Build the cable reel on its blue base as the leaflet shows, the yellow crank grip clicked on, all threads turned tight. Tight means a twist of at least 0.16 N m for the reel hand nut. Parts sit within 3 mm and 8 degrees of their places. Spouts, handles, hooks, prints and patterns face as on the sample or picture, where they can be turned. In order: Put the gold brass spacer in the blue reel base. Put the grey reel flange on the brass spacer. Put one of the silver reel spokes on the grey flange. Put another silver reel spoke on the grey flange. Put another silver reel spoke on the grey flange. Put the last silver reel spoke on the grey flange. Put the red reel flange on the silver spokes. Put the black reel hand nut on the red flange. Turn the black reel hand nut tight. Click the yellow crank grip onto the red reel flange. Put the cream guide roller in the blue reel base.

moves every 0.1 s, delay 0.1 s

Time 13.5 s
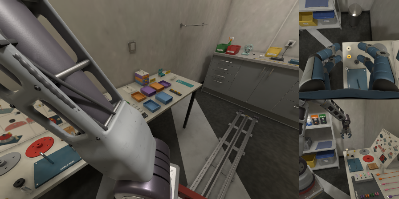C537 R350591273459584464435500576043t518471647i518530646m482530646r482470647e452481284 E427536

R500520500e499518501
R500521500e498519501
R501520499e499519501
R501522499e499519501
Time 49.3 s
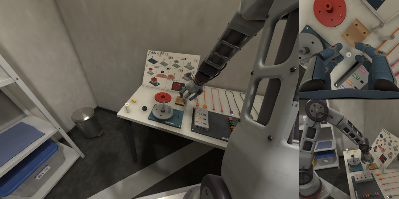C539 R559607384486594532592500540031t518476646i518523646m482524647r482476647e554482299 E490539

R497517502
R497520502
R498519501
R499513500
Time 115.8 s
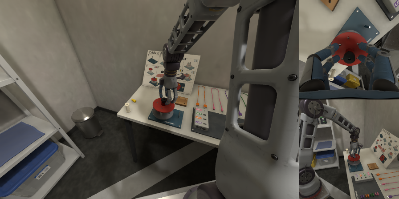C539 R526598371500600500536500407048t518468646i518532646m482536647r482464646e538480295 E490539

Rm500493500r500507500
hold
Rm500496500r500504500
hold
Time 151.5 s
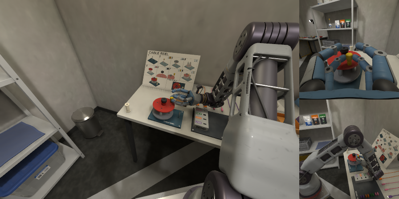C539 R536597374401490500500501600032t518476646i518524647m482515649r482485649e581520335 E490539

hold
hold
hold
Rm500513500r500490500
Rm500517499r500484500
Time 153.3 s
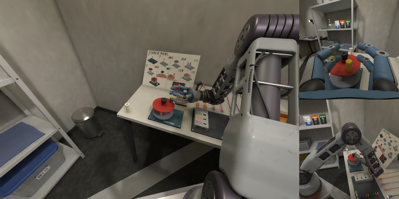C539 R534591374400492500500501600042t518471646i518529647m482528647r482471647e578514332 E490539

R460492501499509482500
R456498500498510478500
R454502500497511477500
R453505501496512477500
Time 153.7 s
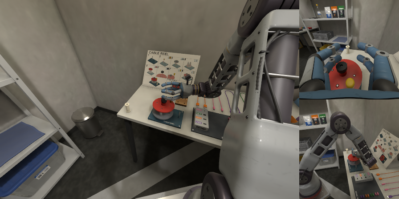C539 R518588375402516512512501599042t518471646i518529647m482529647r482471647e565498321 E490539

R452506502495512477500
R452506502494511477500
R453508502493511477500
R453508503492511477500
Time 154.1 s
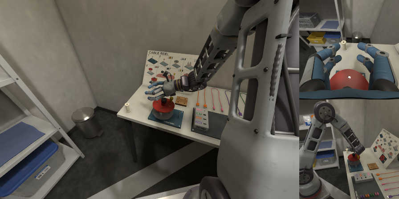C539 R499592376415547524528501596042t518471646i518529647m482529647r482471647e548485306 E490539

R453509502491511477500
R454509503491511478500
R460508503492510482500
R468507503493509486500
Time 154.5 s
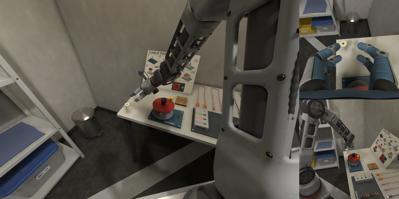C539 R481596377439574528543501590042t518471646i518529647m482529647r482471647e534481297 E490539

R473507503493508487500
R473511503493508487500
R474517503492508487500
R480519503492507488500
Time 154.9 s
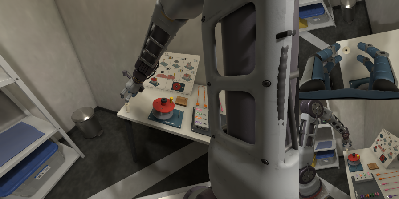C539 R468600378458587526553500585042t518471646i518529647m482529647r482471647e524483298 E490539

R489516502494506491500
R496510501496504494500
R500505500
hold
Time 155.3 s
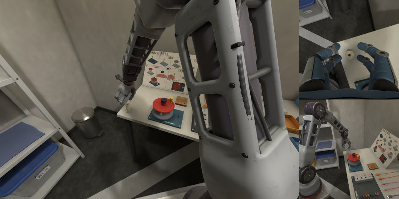C539 R463606379472594521560500580042t518471646i518529647m482529647r482471647e516488303 E490539

hold
R500500500
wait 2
R500505501
R499510501
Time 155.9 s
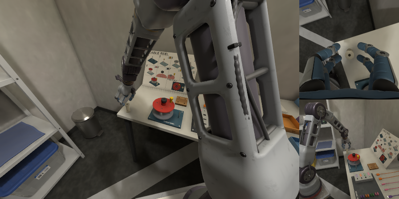C539 R463607379473594520560500580042t518471646i518529647m482529647r482471647e516488303 E490539

R499518501
R498523501
R499521501
R500515500
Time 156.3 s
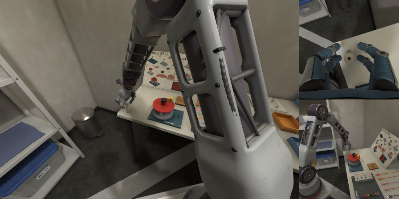C539 R462615380473594520560500580042t518471646i518529647m482529647r482471647e514490306 E490539

R500507500
hold
hold
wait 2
Rt500483500i500517500m500484500r500516500
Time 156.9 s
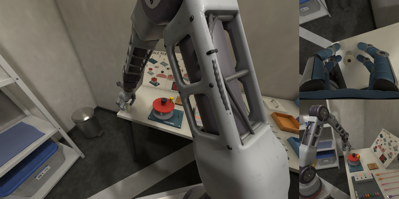C539 R462617380473594520560500580042t518471646i518529647m482529647r482471647e513492308 E490539

hold
hold
hold
Rm500492498r500509498
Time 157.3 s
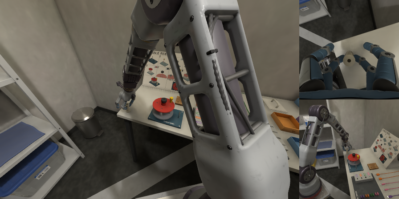C539 R462617380473594520560500580074t518455647i518545647m482517648r482483648e513492308 E490539

Rm500488497r500513496
Rm500485496r500516495
Rm500482494r500519493
Rm500480492r500521492
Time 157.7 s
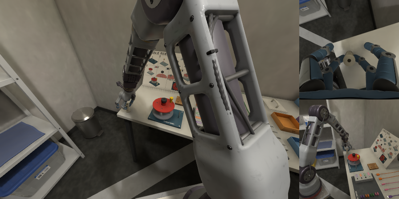C539 R462617380473594520560500580076t518454646i518546647m482516648r482484648e513492308 E490539

Rm500478490r500523490
hold
hold
R500495500
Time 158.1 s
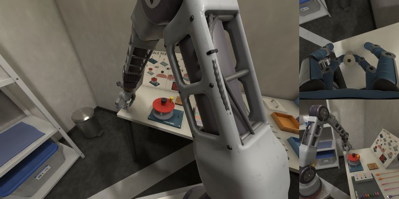C539 R462617380473594520560500580076t518454646i518546647m482516648r482484648e513492308 E490539

R501488500
R506480499500499500500
R513476497500498500500
R524473493500497500500
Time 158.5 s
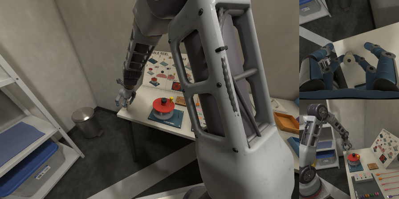C539 R464612379473594520559500581076t518454646i518546647m482515648r482484648e514490306 E490539

R535472490500497500500
R542472488500497500500
R545473487500496500500
R546474487500496500500
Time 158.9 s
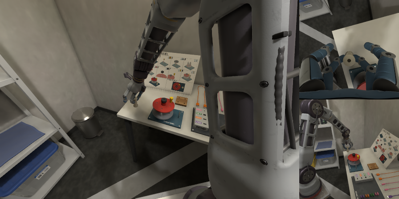C539 R479600375471594519555500583076t518454646i518546647m482515648r482484648e524483297 E490539

R547474487500496500500
R546474487500496500500
R547474487500496499500
R547476487499496499500
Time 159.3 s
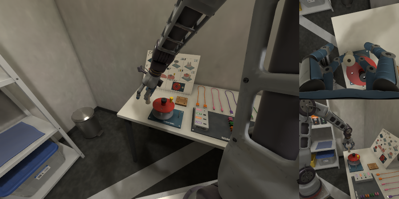C539 R498589369470594518550500586076t518454646i518546647m482515648r482484648e535476285 E490539

R548479487499496499500
R547483487500496500500
R546487487500497500500
R542494488500497499500
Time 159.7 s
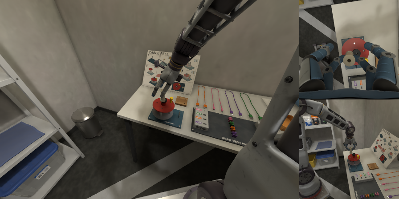C539 R518581364469594516545500589076t518454646i518546647m482515648r482484648e542473274 E490539

R538500490499497499500
R533507491499497499500
R529513492500498500500
R523521493500498500500
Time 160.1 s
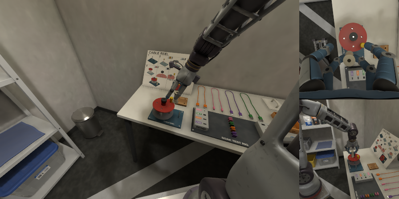C539 R533582359469594514541500591076t518454646i518546647m482515648r482484648e546472271 E490539

R518527495500498499500
R512532497500497499500
R508532498
R504526499500498500500
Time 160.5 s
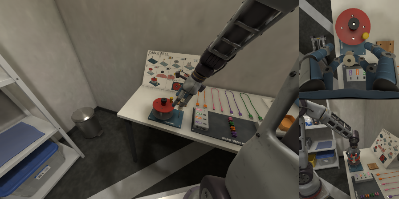C539 R540593357468594513538500592076t518454646i518546647m482515648r482484648e548473276 E490539

R502517499
R501508500
hold
hold
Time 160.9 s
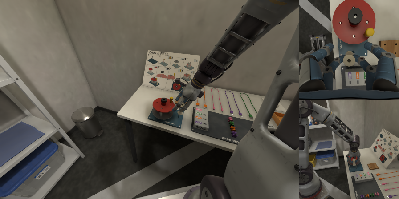C539 R540600357468594513537500593076t518454646i518546647m482515648r482484648e549475282 E490539

R500500500
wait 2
R501500504
R502501507
R502502510
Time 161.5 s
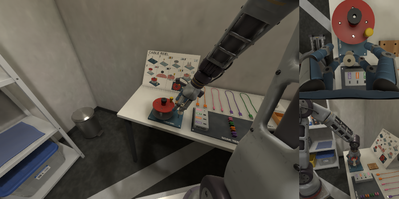C539 R541600358468594513537500593076t518454646i518546647m482515648r482484648e549475282 E490539

R502503510
R502506507
R501507503
R500507501
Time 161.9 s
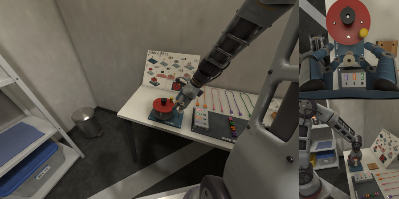C539 R542601361468594513537500593076t518454646i518546647m482515648r482484648e550476286 E490539

R500505500
R500503500
hold
hold
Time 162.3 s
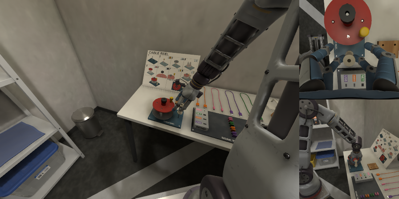C539 R542603361468594513537500593076t518454646i518546647m482515648r482484648e550477288 E490539

hold
R500504500
R500509500
R500517500
R500521500
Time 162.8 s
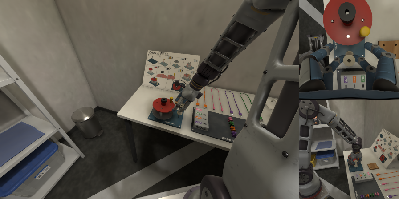C539 R541605361468594513537500593076t518454646i518546647m482515648r482484648e551478289 E490539

R500519500
R500512500
R500508500
R500506500
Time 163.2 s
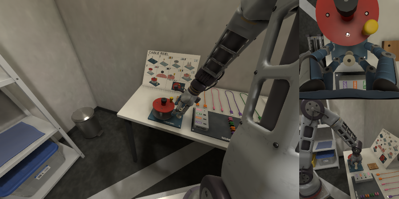C539 R541612361468594513537500593076t518454646i518546647m482515648r482484648e551480295 E490539

R500505500
R500503500
R500502500
hold
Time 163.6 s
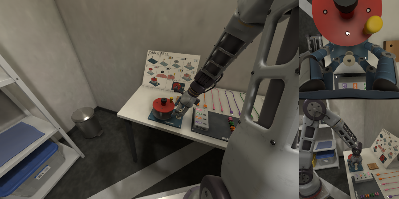C539 R541614361468594513537500593076t518454646i518546647m482515648r482484648e552481297 E490539

hold
Rm500497498r500504498
Rm500495497r500506497
Rm500492496r500509496
Rm500506499r500495499
Rm500517499r500483499
Rm500518500r500482499
Rm500515500r500485500
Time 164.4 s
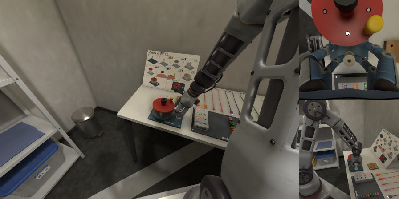C539 R541615361468594513537500593076t518454646i518546647m482522646r482479647e552481297 E490539

Rm500503500r500497500
Rm500497500r500503500
hold
Rr500503500
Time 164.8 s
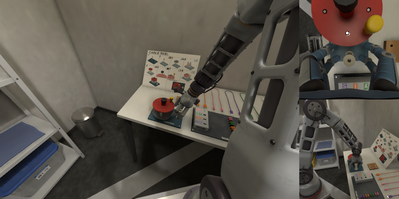C539 R541615361468594513537500593076t518454646i518546647m482533646r482468646e552481297 E490539

Rm500498500
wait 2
R500495500t500502500i500498500m500514500r500486500
R500490500t500500501i500501500m500516500r500484500
R500480500t500499500r500486500
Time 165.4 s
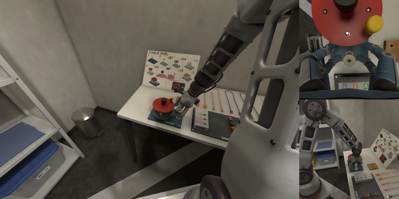C539 R541614361468594513537500593075t518454646i518545647m482532647r482468647e552480296 E490539

R500472499t500499500i500501500
R500465495
R500464492
R500465488
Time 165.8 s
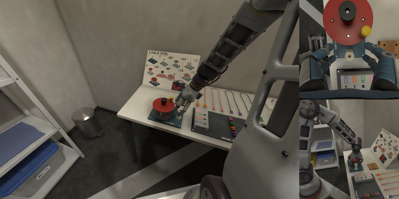C539 R541603361468594513537500593076t518454647i518546647m482545646r482455647e550477287 E490539

R501470487
R501479489
R500488493
R499495497
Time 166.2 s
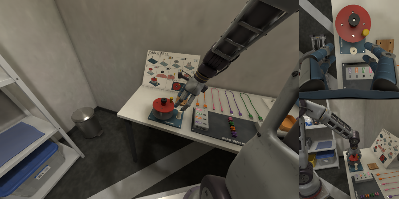C539 R542591356468594513537500593076t518454647i518546647m482545646r482454647e548473275 E490539

R500498499
hold
hold
hold
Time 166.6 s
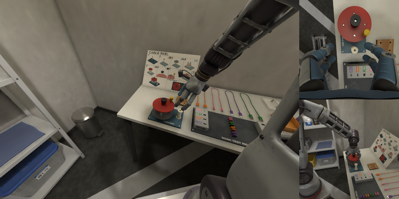C539 R542589355468594513537500593076t518454647i518546647m482545646r482454647e548473273 E490539

hold
hold
hold
hold
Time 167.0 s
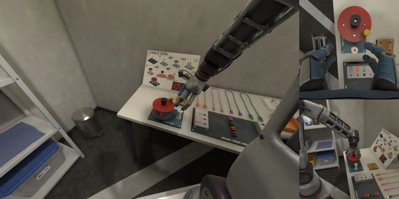C539 R542589355468594513537500593076t518454647i518546647m482545646r482454647e548473273 E490539

hold
hold
hold
hold
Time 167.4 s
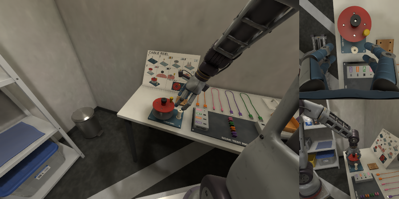C539 R542589355468594513537500593076t518454647i518546647m482545646r482454647e548473273 E490539

done
